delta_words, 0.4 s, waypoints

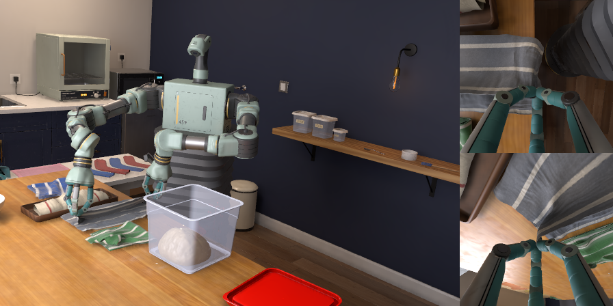R -458 623 1441, -3 94 -33, 91 -11 -40, 0, tips 0 -9 145, 7 5 144, -3 1 142. L -233 626 1661, -18 97 18, 27 -13 95, 0, tips 0 7 144, 8 -3 145, -6 -2 144. Base. Camera 1579, 2 25 97, 100 -9 0

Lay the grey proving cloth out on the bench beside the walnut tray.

R right 4 down 4 near 3 tipaway 0t500511494i485491490m510495493 L right 5 down 3 near 4 tipnear 1t500491495i487506492m511504493 B500500500
